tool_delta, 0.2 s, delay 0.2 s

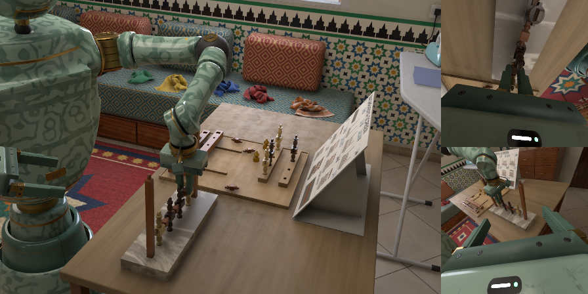R -304 488 777, 86 33 38, 40 0 -91, 110. L -57 650 1007, 4 99 16, -95 -1 31, 14. Base. Camera 752, 3 46 89, 100 -6 0

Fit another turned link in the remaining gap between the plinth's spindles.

R500500500500500500500 L502502506500500500486 B500500500
